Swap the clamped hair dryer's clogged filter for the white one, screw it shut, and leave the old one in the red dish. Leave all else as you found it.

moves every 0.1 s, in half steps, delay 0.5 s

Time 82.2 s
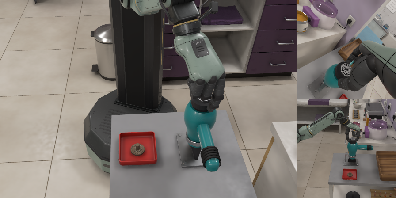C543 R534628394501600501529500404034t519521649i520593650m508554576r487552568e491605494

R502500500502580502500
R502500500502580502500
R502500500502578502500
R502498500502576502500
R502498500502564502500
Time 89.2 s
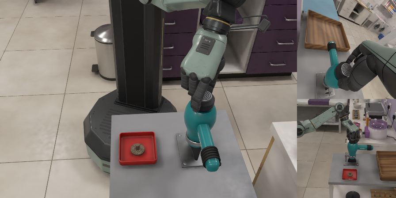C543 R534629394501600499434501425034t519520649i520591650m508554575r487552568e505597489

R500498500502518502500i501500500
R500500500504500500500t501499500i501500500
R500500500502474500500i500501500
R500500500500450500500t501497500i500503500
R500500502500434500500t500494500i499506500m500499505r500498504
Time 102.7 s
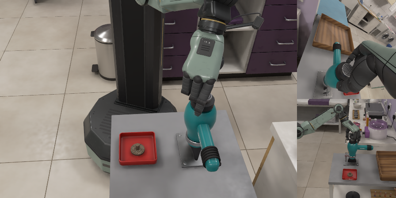C543 R535630394499600501477501403044t520513649i519599650m508553590r487548579e498603494

R500500498502426498500
R498500498502428498500
R498500498502428498500
R500500500502426498500
R500498500502424498500
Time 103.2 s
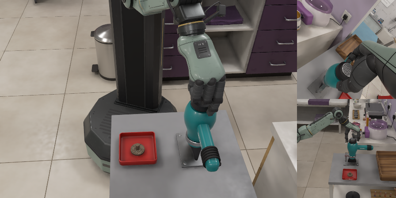C543 R535630394499600500545500411044t520513649i519599650m508553590r487548579e489605493

R500500500502424498500
R500500500504426498500
R500498500504426498500
R500496498502432498500
R500498500502440500500
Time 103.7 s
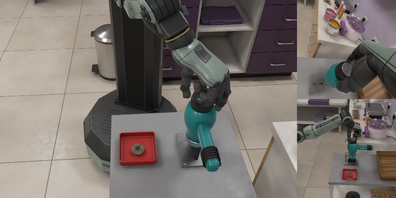C543 R535630394499600499592501462044t520513649i519599650m508553590r487548579e485597481

R500498502502446500500t500502500i501499500
R500498500500454500500t500505500i501496500
R500498500500464500500t500508500i500492500
R500498500500480500500t500510500i500490500
R500498500500496500500t500501500i500499500
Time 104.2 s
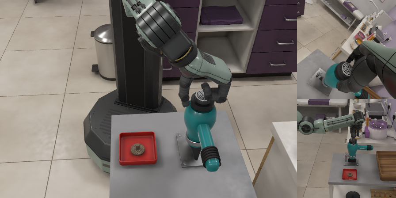C543 R535630393500600500596500527044t520513649i519599650m508553590r487548579e488580464

R500498500500516500500t500506499i501494499m500500498r500500499
R500500500500534502500t500513498i501487498m500499496r500500496
R500500502500546502500t501517497i502483497
R498500502500554500500m500500496r500500496
R498500500500558498500t502519497i502481497m500500496r500500497
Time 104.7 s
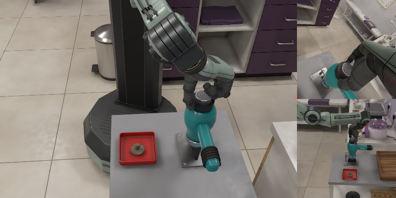C543 R535630394500600500586499552035t520519649i519593651m508553590r487548579e491568456

R500500500500564500500m500500496r500500497
R500500502500570500500m500500496r500501497
R500500502498574500500m500500496r500501497
R500500502498578500500
R500500502500576500500i502482497m500501497r500501497
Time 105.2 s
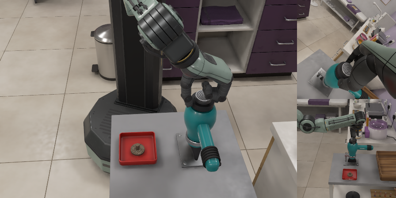C543 R535630393500600501600500504033t519520648i520592650m508552583r487549574e486585468

R500500500500574502500
R500500500500574502500
R500500502498574502500m500501498r500502499
R502500502498572502500
R502500500500572502500
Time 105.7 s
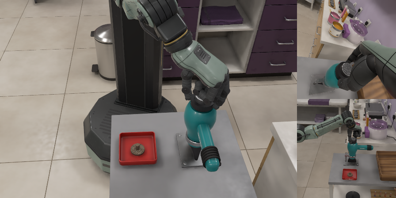C543 R535630394501600501582500443033t519520649i519591650m508552578r487550570e485600485

R502500500500574502500
R502500500500574502500
R502500500500572502500
R502500500500574504500
R502500500502576504500
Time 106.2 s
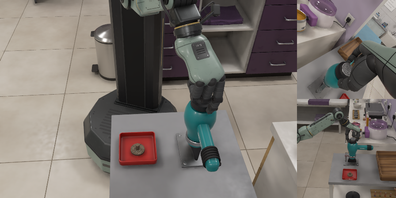C543 R535630394501600500526500403034t519520649i519591650m508554575r487552568e491605495

R502500500502578502500
R502500500502580502500
R502500500502578502500
R502500500502576502500
R502498500502568502500t502511499i502489499
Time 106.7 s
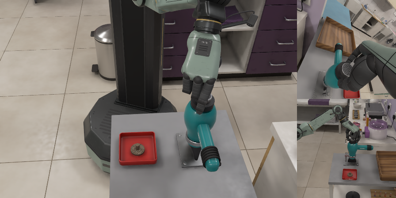C543 R534630394501600500457500410034t519520649i519592650m508554575r487552568e501601493

R500498500502550502500t500502500i500498500
R500498500502532502500t500499500i500501500
hold
R500500500504494500500t501499500
R500500500502470500500t501499500i500501500
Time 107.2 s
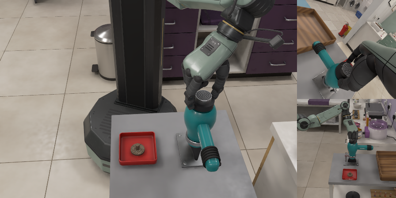C543 R535630394501600499408500461034t518520649i519592650m508554575r487552568e513586481

R500500500500448500500t501496500i500504500
R500500502500432500500t500495500i500506500m500499506r500498505
R498500502500424500500i500504500m500499507r500499506
R498502502500422500500t500498500m500500507r500499506
R498502500500420500500t501500500m500500507r500499506
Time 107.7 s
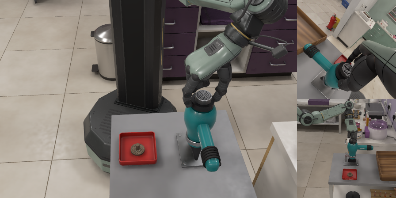C543 R535630393500600500409500460038t519518649i519594650m508554575r487552568e514584479

R500500500500422498500m500500506r500498505
R500500500498424498500m500499505r500498504
R500500500498424498500i500499500
R500502502500426498500
R500502500500428498500r500500501
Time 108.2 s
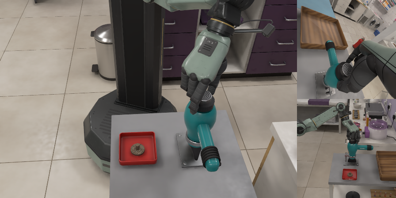C543 R535630394499600501452500412044t519513649i519599650m508553584r487550575e502600491

R500500498500428498500
R500500500502430498500
R500500500502430498500
R500500500502428498500
R498502500502428498500
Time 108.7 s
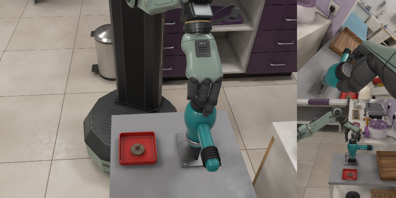C543 R535630394499600500522500402043t520514649i519598650m508552589r487548579e492605495

R498500498502426498500
R500500500502426498500
R500500500502424498500
R500500500502424498500
R500498500502426500500
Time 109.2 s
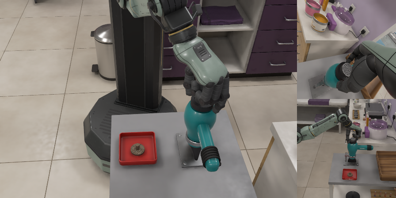C543 R535630394499600499579500438043t520514649i519598650m508552589r487548580e486601487

R500498500502432500500
R500498500502440500500
R500498500502446500500t500501500
R500498502502454500500t500505500i501496500
R500498500502464500500t500508500i501492500
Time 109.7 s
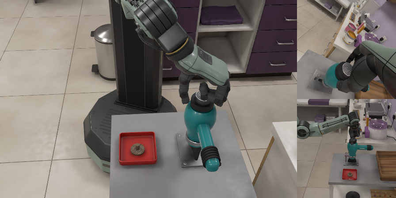C543 R535630394500600499600500505043t520514649i519598650m508552589r487548580e486587470

R500498500500480500500t500510500i500490500
Rt500501500i500498500
Rt500507499i501492499m500500498r500500498
Rt500514498i502486498m500500496r500500496
Rt500519497i502481497
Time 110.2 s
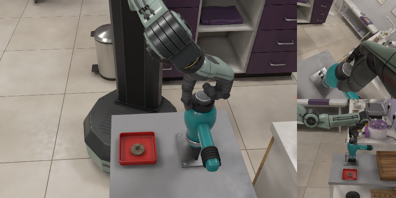C543 R535630394500600500586499551037t520518649i520594650m508552589r487548580e491568457

R500498500500514500500t502529493i504471493m500500496r500500496
R500498500500532500500t502533492i504468492m500500496r500500497
R498498502500544500500t503536491i505465491m500500496r500500497
R498498502500552500500m500500496r500501497
R500498502500556500500m500500496r500501497
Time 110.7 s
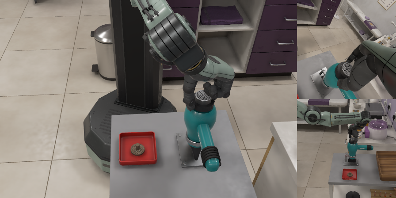C543 R535630394500600500585500553034t520520649i520592650m508552586r487548576e491567456

R500500500500562500500t505536491m500500496r500501497
R500500500500570500500
R500500502500576500500t506536491m500501498r500501498
R500500502498578500500
R500500502498576502500m500502499r500501498
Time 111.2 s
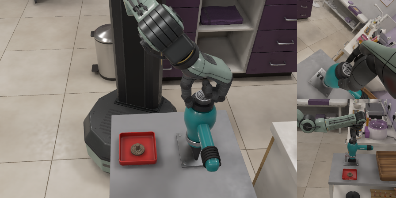C543 R535630394500600500599500513033t518520649i521591650m508552579r487549571e487584467

R500500502500574502500
R500500502500572500500
R502500502500572500500
R502500502500570502500
R502500502500570504500
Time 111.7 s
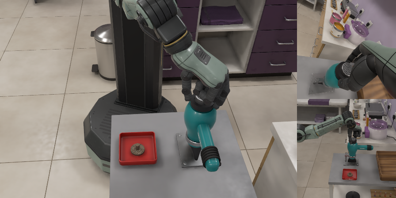C543 R535630393500600500584500446033t518520649i521591650m508554576r487551568e485600485

R502500500500570504500t507536491r500501500
R502500500500570502500
R502498500500572502500
R502500500500574502500
R504500500500576504500
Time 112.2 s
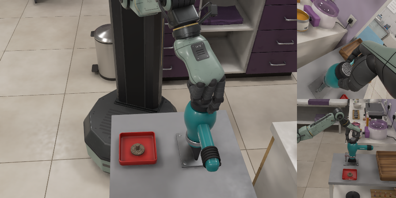C543 R534630394501600501524500403034t518520649i521591650m508554576r487551567e490605494

R504498500502576504500
R504500500502578502500
R502500498500580502500
R502498498502578502500
R502498498502572502500t507536491i503467491
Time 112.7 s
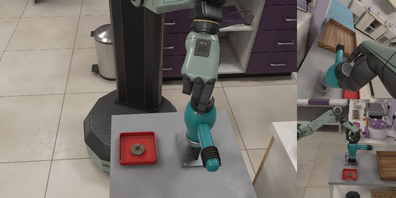C543 R534630394501600500455500411034t520520649i521591650m508554576r487552567e500602493

R502498500502556502500
R500498500502538502500
R500498502502520502500
Rt512535491i503468491
R500498502502504500500
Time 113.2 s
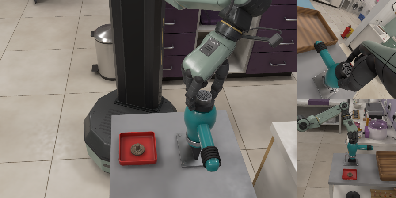C543 R535631394501600499410500456033t517521649i521591650m508554576r487552567e512588482

Rt513534492i504469492
hold
hold
R500498500
R500498500500502500500t506517497i500484497
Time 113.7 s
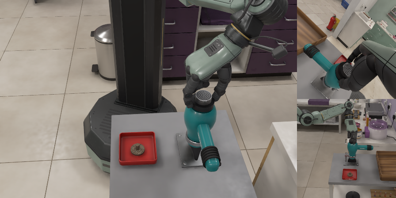C543 R535631393500600500404500472033t516521648i519591650m508554576r487552567e515582477

R500498498500498500500t499500500i499500500
hold
Rt501500500i501500500
R500494502t501500500i501500500
R500482502t501499500i500501500
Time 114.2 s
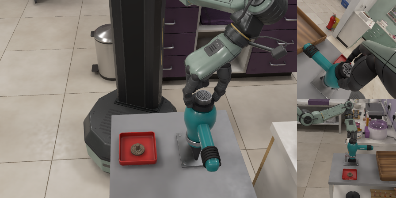C543 R535630394500600500404500472033t517521649i521591650m508554576r487552567e515582477

R500468500t501495500i500504500m500500501r500500501
R500460500t502491500i499509500m500499506r500498505
R498458504500492500500t502491500i499511500m500499507r500497508
R496458508500476500500i499507500m500500507r500497508
R492464516502462500500i499502500m500500507r500499506
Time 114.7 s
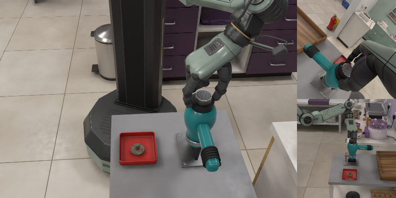C543 R535628394500600500404500471037t517518649i521594650m508554576r487552567e515582477

R490472524502452500500m500499506r500500504
R488478526500448500500
R486482530500444500500m500499502
R484484532500440500500r500500501
R482486536500440500500
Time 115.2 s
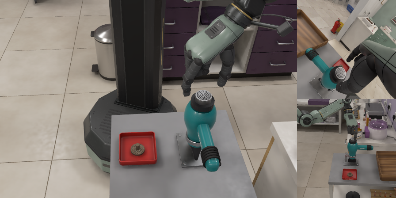C543 R534618395500600500410500456052t519508649i520605650m508554585r487548577e513586480

R482486538500440500500
R480486542500440500500
R476488546500442500500
R474490554500446500500
R474492556502456500500
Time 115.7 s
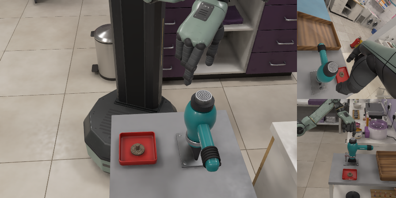C543 R530612404500600500446500416051t519508649i519604650m508552589r487549579e503600493

R478496544502474500500
R486500528502490500500
hold
hold
R500500500
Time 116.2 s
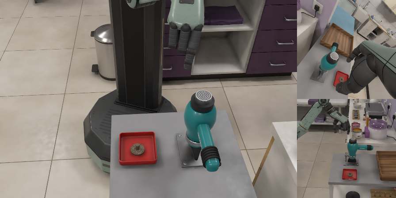C543 R524609417500600499496499400051t519508649i519604650m508552589r487549580e491610504

hold
hold
hold
hold
R500500498
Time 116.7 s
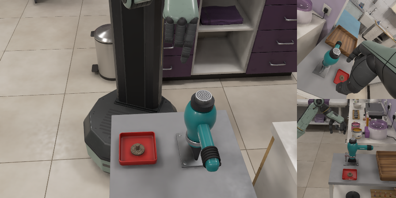C543 R522609421500600500500500400051t519508649i519604650m508552589r487549580e489611506

hold
hold
hold
hold
hold
hold
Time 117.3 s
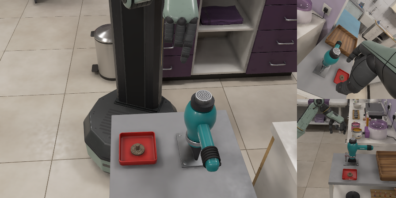C543 R522609421500600500500500400051t519508649i519604650m508552589r487549580e489611506

hold
hold
hold
hold
hold
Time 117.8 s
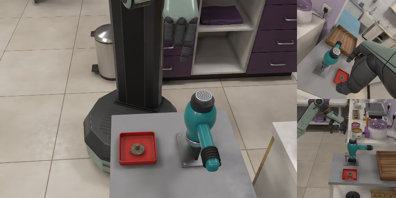C543 R522609421500600500500500400051t519508649i519604650m508552589r487549580e489611506

hold
hold
hold
hold
hold
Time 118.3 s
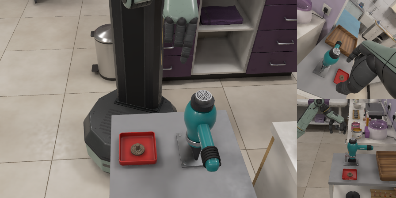C543 R522609421500600500500500400051t519508649i519604650m508552589r487549580e489611506

done
